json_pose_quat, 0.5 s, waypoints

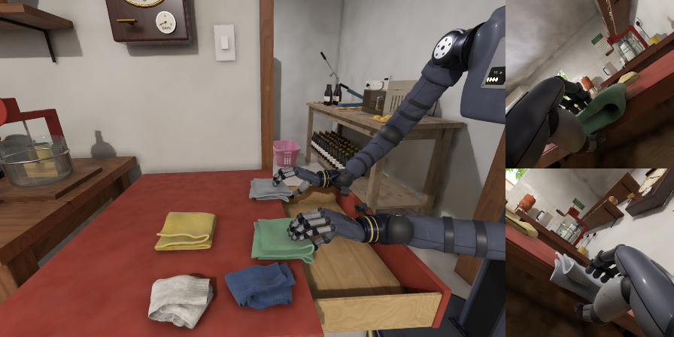R 611 -185 804, 82 2 -57, 57 1 82, 49, tips 15 15 124, 21 79 125, 4 80 125, -13 79 122, -27 81 109. L 605 92 808, 82 2 -57, -57 -1 -82, 47, tips 15 -17 124, 21 -78 125, 4 -80 125, -13 -78 122, -27 -81 109. Base. Camera 720 548 1161, -1 -94 -35, -100 2 -3
{"right": {"position": [0.611, -0.185, 0.804], "rotation": [0.324, 0.620, 0.634, 0.329], "gripper": 0.049, "thumb": [0.015, 0.015, 0.124], "index": [0.021, 0.079, 0.125], "middle": [0.004, 0.080, 0.125], "ring": [-0.013, 0.079, 0.122], "little": [-0.027, 0.081, 0.109]}, "left": {"position": [0.605, 0.092, 0.808], "rotation": [0.333, -0.634, 0.620, -0.320], "gripper": 0.047, "thumb": [0.015, -0.017, 0.124], "index": [0.021, -0.078, 0.125], "middle": [0.004, -0.080, 0.125], "ring": [-0.013, -0.078, 0.122], "little": [-0.027, -0.081, 0.109]}, "base": [0.000, 0.000, 0.000]}

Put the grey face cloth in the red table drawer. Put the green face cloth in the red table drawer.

{"right": {"position": [0.612, -0.185, 0.801], "gripper": 0.034, "thumb": [0.015, 0.022, 0.124], "index": [0.021, 0.071, 0.125], "middle": [0.004, 0.072, 0.125], "ring": [-0.013, 0.071, 0.122], "little": [-0.027, 0.073, 0.109]}, "left": {"position": [0.607, 0.092, 0.804], "gripper": 0.033, "thumb": [0.015, -0.023, 0.124], "index": [0.021, -0.070, 0.125], "middle": [0.004, -0.070, 0.125], "ring": [-0.013, -0.070, 0.122], "little": [-0.027, -0.073, 0.109]}}
